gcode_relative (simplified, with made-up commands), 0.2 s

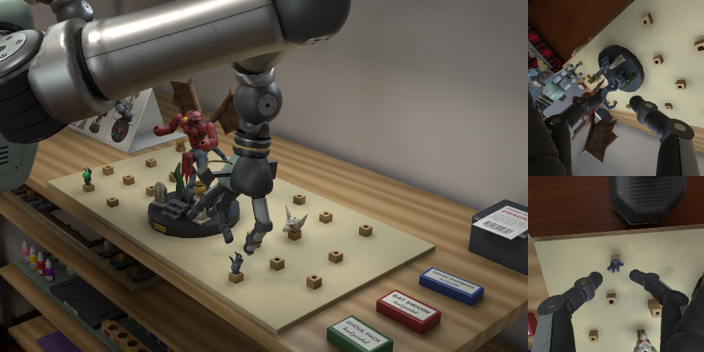R 400 -235 87, -18 0 -98, 0 100 0, 34, tips 0 -26 144, 23 102 129, 0 25 147, -23 102 129. L 444 188 200, 1 -69 -72, 59 59 -56, 34, tips 0 27 145, 23 -103 129, 0 -25 146, -23 -102 129. Base. Camera -264 -1044 638, 61 69 -39, 75 -66 0

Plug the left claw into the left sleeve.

T1 G91 G1 X0.0 Y0.0 Z0.0 A0.0 B0.0 C0.0 S33.9
T2 G91 G1 X-5.5 Y12.7 Z-9.3 A5.8 B4.2 C3.0 S34.0
